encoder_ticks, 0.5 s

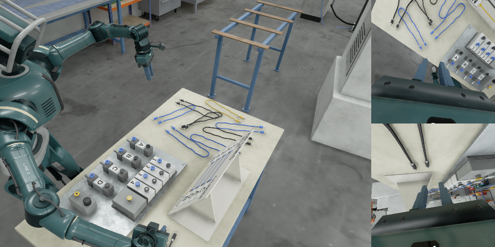R joints 67 64 -83 44 143 -76 80, 520 -486 99, 33 67 -66, -90 43 -1, 29. L joints 107 33 -84 83 96 -96 33, 538 152 338, 19 -6 -98, -31 -95 0, 28. Torso joints 450. Base. Camera 477 -978 1038, 16 73 -66, 98 -16 6
2815,2782,1107,2546,3676,1180,2958,29,3262,2424,1088,2995,3139,951,2424,28,450,0,0,2048

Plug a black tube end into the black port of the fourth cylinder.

2701,2746,1216,2495,3685,1231,2945,29,3261,2426,1089,2993,3139,950,2419,28,450,0,0,2048
